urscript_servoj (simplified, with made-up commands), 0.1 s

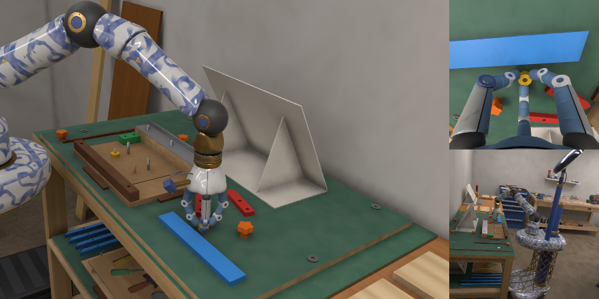R joints 42 52 -17 74 15 56 -117, 411 -452 32, 0 -1 -100, 57 82 -1, 18, tips 0 -16 146, 15 9 146, -15 8 146. Torso joints 531. Base. Camera -131 -1149 593, 59 70 -39, 78 -62 8
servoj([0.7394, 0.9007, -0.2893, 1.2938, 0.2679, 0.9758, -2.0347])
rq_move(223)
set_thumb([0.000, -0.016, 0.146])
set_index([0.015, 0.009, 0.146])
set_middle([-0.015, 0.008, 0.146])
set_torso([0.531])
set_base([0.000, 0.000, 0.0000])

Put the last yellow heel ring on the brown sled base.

servoj([0.7387, 0.8912, -0.2907, 1.2923, 0.2652, 0.9864, -2.0331])
rq_move(249)
set_thumb([0.000, -0.008, 0.143])
set_index([0.005, 0.003, 0.141])
set_middle([-0.006, 0.003, 0.141])
